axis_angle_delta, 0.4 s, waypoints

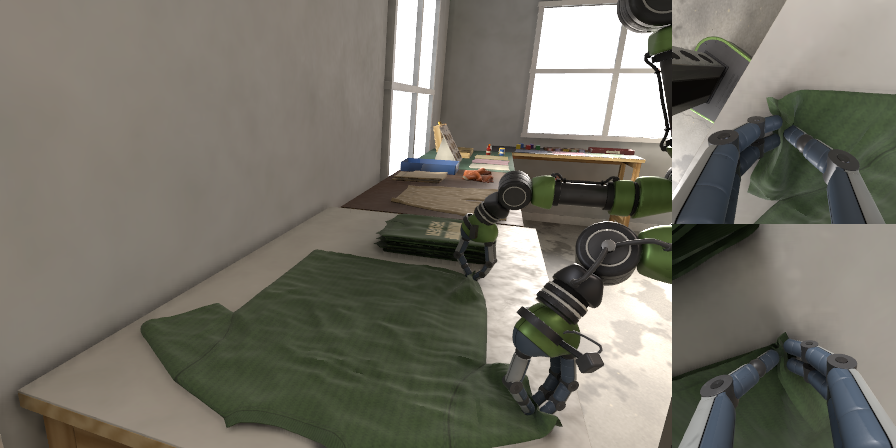R 353 -243 18, 0 0 -100, -96 29 0, 6, tips 0 -14 145, 12 8 147, -12 10 146. L 238 247 18, 0 0 -100, 85 53 0, 2, tips 0 9 146, 12 -10 147, -12 -10 147. Base. Camera 325 848 431, 34 -90 -27, -94 -35 2

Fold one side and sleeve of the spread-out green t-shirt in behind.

right position: -0.1 0.0 -0.4; rotation: 0.38 0.91 -0.17 0.5; gripper: 0.0; thumb: 0.0 0.0 0.1; index: 0.0 -0.8 0.0; middle: 0.0 -0.6 0.1
left position: -0.1 0.0 -0.5; rotation: 0.52 0.85 0.11 0.2; gripper: 0.0; thumb: 0.0 -0.3 0.0; index: 0.0 0.2 0.0; middle: 0.0 0.5 0.0
base: 0.0 0.0 0.0
